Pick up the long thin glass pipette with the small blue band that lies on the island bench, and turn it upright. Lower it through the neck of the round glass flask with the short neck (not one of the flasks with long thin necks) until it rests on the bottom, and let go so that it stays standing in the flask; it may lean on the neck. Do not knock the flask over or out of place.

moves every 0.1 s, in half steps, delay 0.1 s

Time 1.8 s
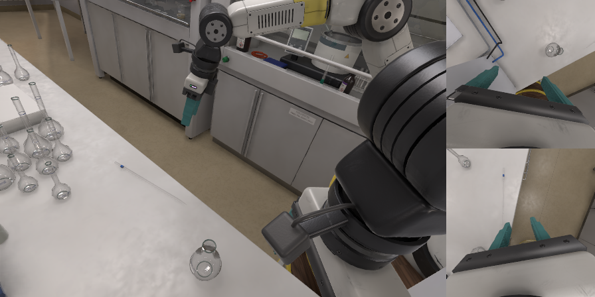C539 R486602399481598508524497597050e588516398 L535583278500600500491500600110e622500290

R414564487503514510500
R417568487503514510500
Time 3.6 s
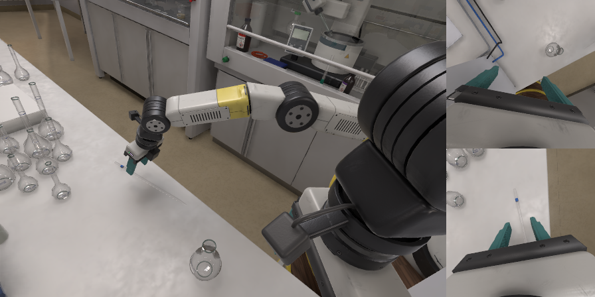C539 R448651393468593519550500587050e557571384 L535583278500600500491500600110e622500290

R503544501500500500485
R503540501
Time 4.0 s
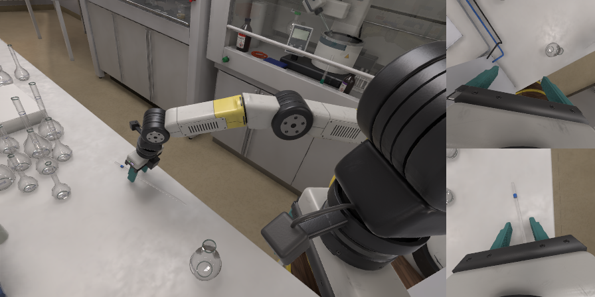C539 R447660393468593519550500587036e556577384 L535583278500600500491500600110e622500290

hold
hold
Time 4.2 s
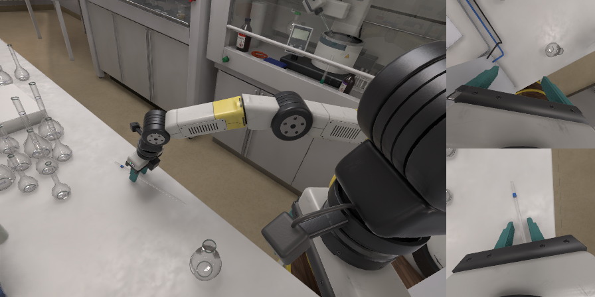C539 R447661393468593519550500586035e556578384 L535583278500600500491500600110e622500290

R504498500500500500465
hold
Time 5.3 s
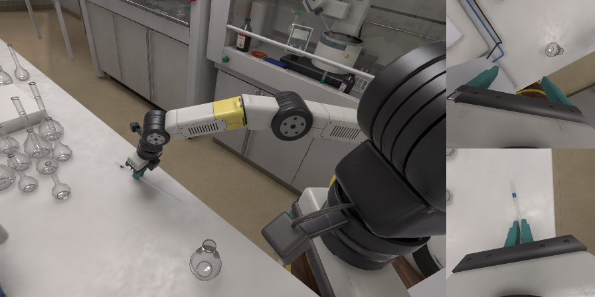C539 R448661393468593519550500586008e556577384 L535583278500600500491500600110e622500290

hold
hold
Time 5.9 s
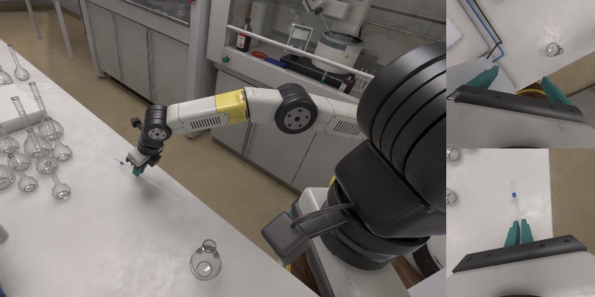C539 R448655393467592518550501587008e556572384 L535583278500600500491500600110e622500290

R492424477487486514500
R492434463483480520500
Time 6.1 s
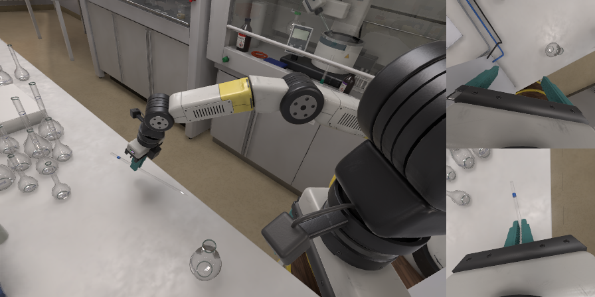C539 R447646391463592513546506589008e558565385 L535583278500600500491500600110e622500290

R495440455481478524500
R499442451481478524500
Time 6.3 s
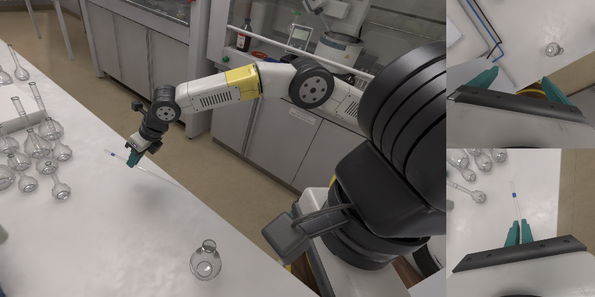C539 R446640386455589504538515591008e561555388 L535583278500600500491500600110e622500290

R504440448481480524500
R508438446482480525500
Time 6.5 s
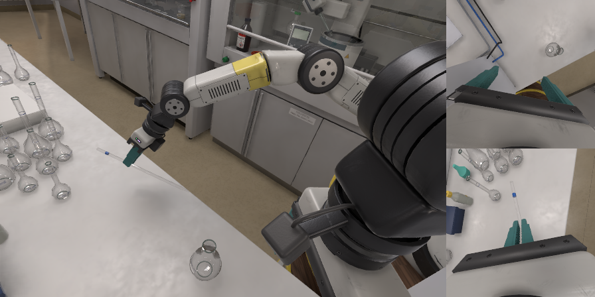C539 R446633381447584494529525593008e564547391 L535583278500600500491500600110e622500290

R513436443480480526500
R518436443482482525500
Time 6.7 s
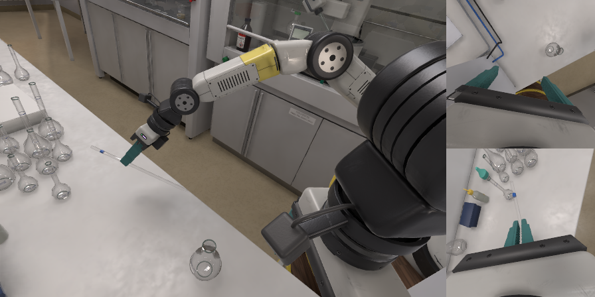C539 R446627374439578485519533592008e568540396 L535583278500600500491500600110e622500290

R520436444483482527500
R525434444484482529500
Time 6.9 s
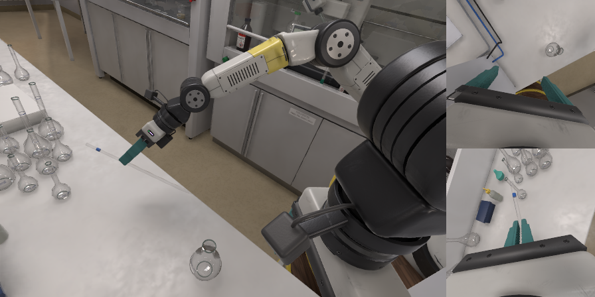C539 R448619368433570475509541591008e572535401 L535583278500600500491500600110e622500290

R529432444484482529500
R534434444484484529500
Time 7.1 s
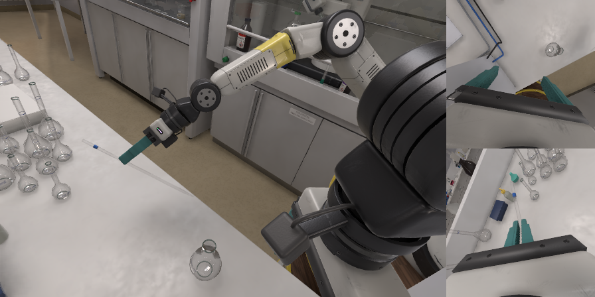C539 R451612362428561467499546589008e575532407 L535583278500600500491500600110e622500290

R536434445486484530500
R541434445487484532500
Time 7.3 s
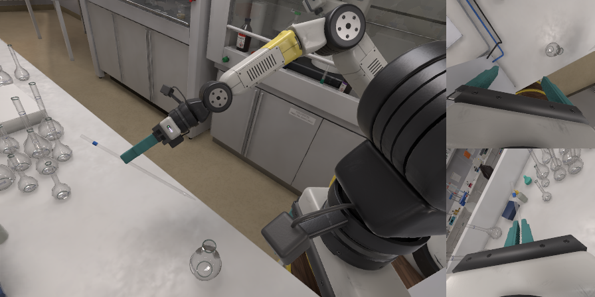C539 R455605356424551460489550586008e578531414 L535583278500600500491500600110e622500290

R545436447487484532500e514516556
R547438448487484532500
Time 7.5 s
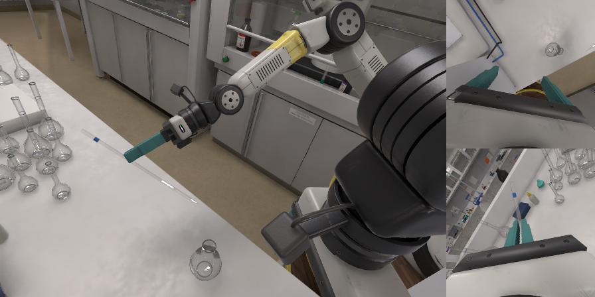C539 R459598350421540454478552582008e581530420 L535583278500600500491500600110e622500290

R551442446488484533500
R553446450490484532500 L502500499
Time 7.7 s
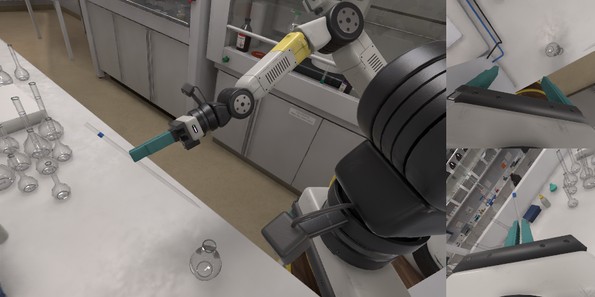C539 R464591344420528448467552579008e583531425 L535583278500600500491500600110e622500290

R556448452490484532500
R560452455493484533500
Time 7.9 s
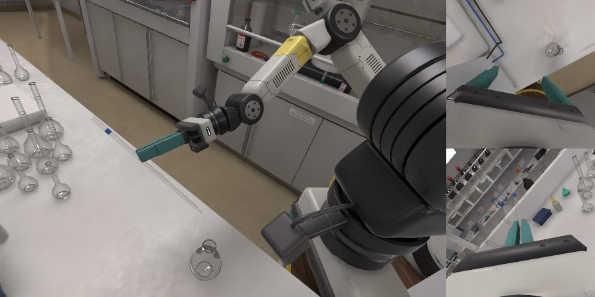C539 R470585339420516442456550575008e583533429 L535583278500600500491500600110e622500290

R561458457493486533500
R563462456493486533500
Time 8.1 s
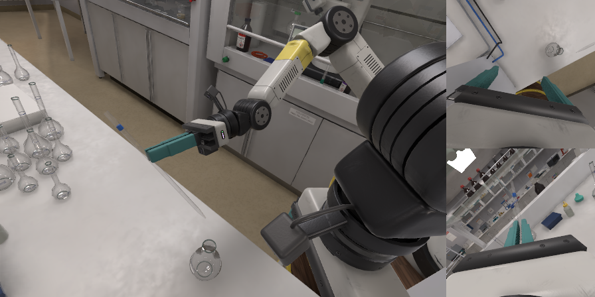C539 R477580334422505438446546571008e584535432 L535583278500600500491500600110e622500290

R563468460495486534500
R565472464498484535500
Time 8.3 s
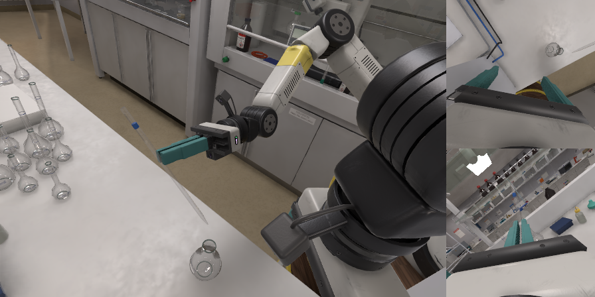C539 R484576329425493434437540567008e583537434 L535583278500600500491500600110e622500290

R566478467498484535500
R566484470497484533500
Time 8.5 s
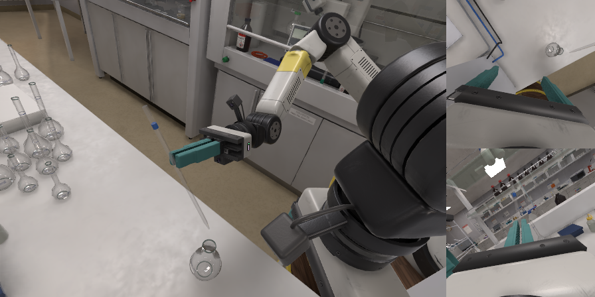C539 R491573326431484430429531563008e583540436 L535583278500600500491500600110e622500290

R565490473499484532500
R565496477502484533500
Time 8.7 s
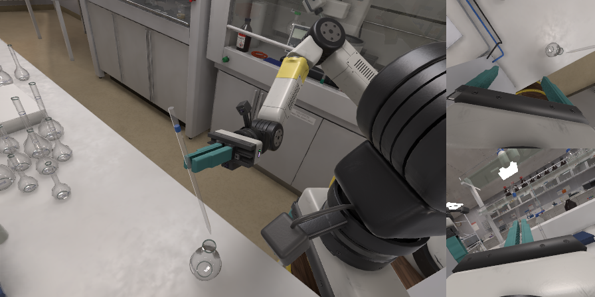C539 R498572323437475426422522558008e581543437 L535583278500600500491500600110e622500290

R559502483502486530500
R548506488502488526500
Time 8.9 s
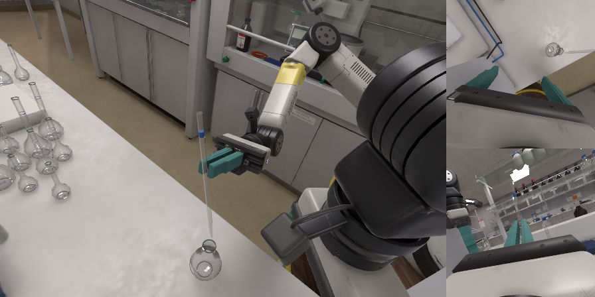C539 R505572320445468423417512554008e580547438 L535583278500600500491500600110e622500290

R536506490501490520500
R526502493500492513500
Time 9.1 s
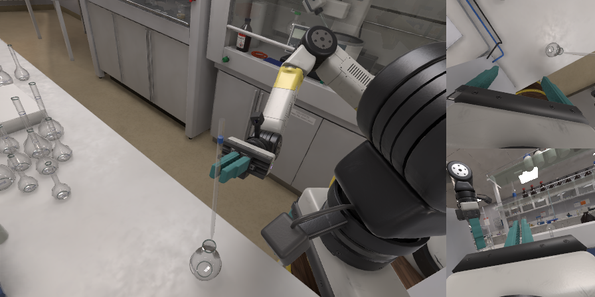C539 R509573319451464420414504551008e579549439 L535583278500600500491500600110e622500290

R516502496
hold
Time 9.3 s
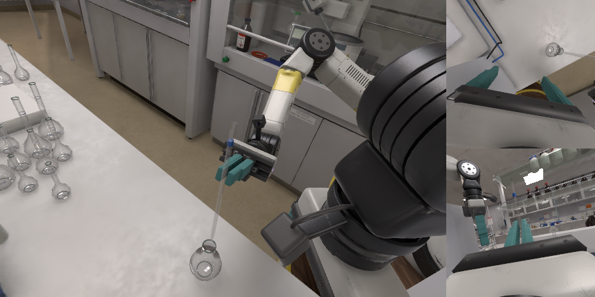C539 R511573319455462419413500549008e578551439 L535583278500600500491500600110e622500290

hold
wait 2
R500498500
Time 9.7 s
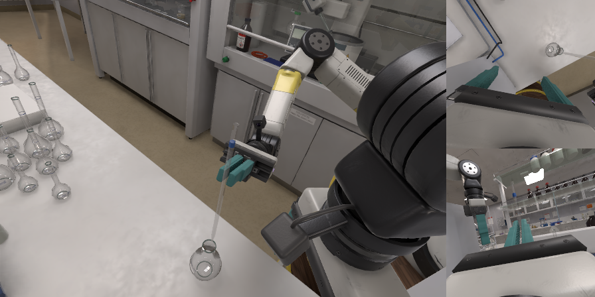C539 R512573319455463419413500549008e578551439 L535583278500600500491500600110e622500290

R497498499
hold
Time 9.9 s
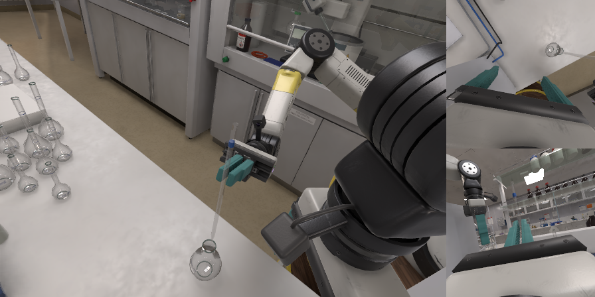C539 R511573319455463419413500549008e578551439 L535583278500600500491500600110e622500290

hold
hold
R503510501
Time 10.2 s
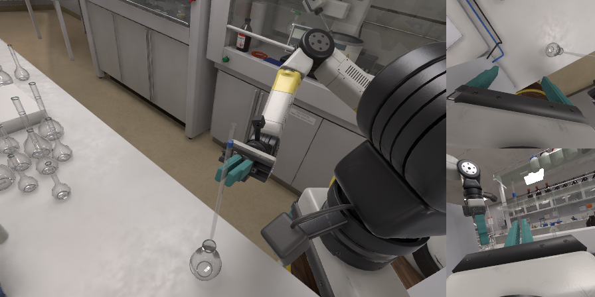C539 R511573318455463419413500549008e578551439 L535583278500600500491500600110e622500290

R503526501
R503544501
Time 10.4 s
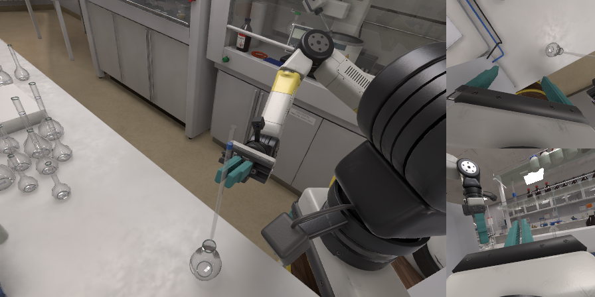C539 R511575319455463419413501549008e577552439 L535583278500600500491500600110e622500290

R502556499501500502500
R502568499
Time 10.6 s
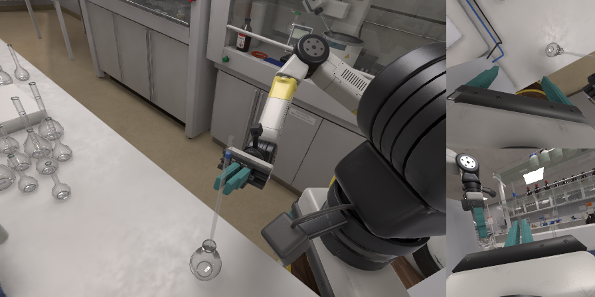C539 R511581319455462419413500549008e576556439 L535583278500600500491500600110e622500290

R503574501
R503576501
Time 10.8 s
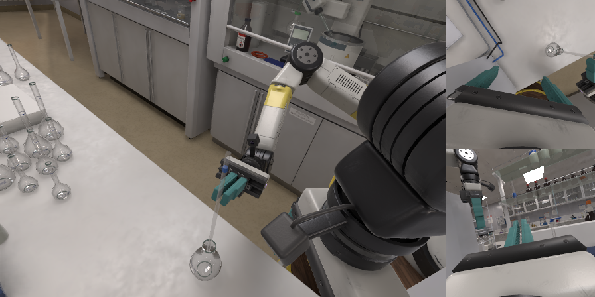C539 R511589319455463419413500549008e573561438 L535583278500600500491500600110e622500290

R504576498
R502564499
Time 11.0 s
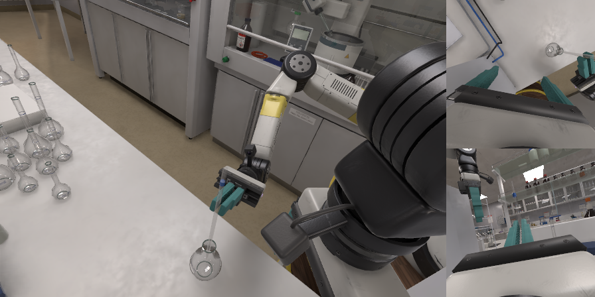C539 R511597319455463419413500549008e571568438 L535583278500600500491500600110e622500290

R503548501
R503534501
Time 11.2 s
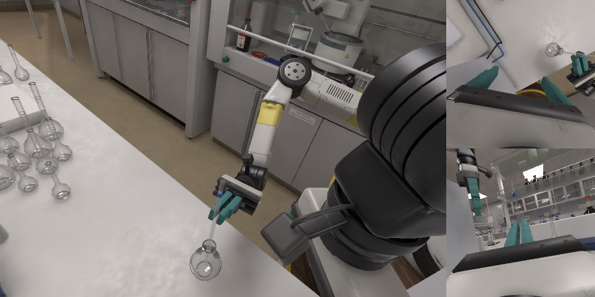C539 R511604319455462419413500549008e569574437 L535583278500600500491500600110e622500290

R502522499
R502514499
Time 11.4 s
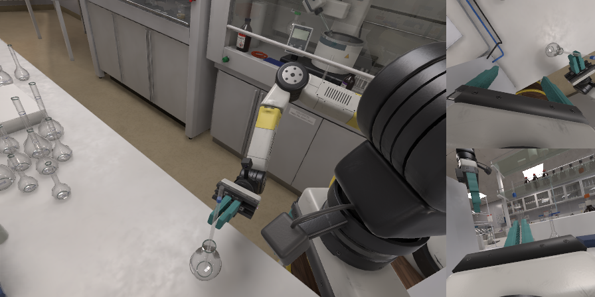C539 R511607319455463419413500549008e569577437 L535583278500600500491500600110e622500290

R502508499
hold
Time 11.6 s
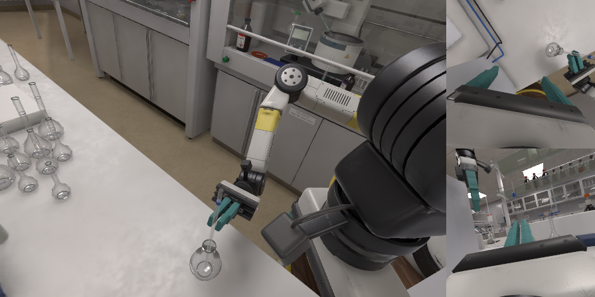C539 R511609319455462419413500549008e568578436 L535583278500600500491500600110e622500290

hold
R502498499
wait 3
R503498501500500500522
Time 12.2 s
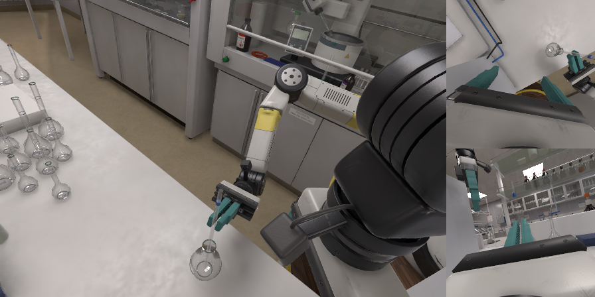C539 R511609319455463419413500549008e568578436 L535583278500600500491500600110e622500290

hold
hold
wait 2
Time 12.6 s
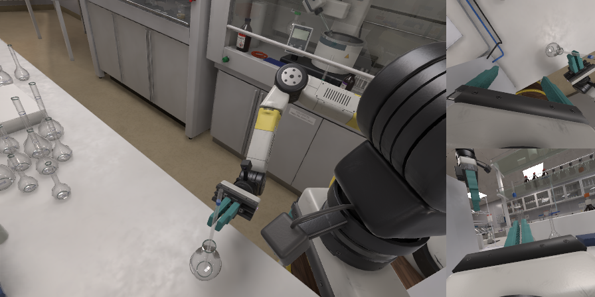C539 R511609319455463419413500549008e568578436 L535583278500600500491500600110e622500290

hold
R505500506500500500540
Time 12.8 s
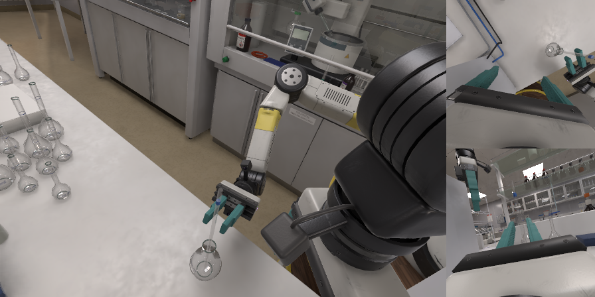C539 R511609319455463419413500549030e568578436 L535583278500600500491500600110e622500290

R513500520500500500540
R525498539500500500540
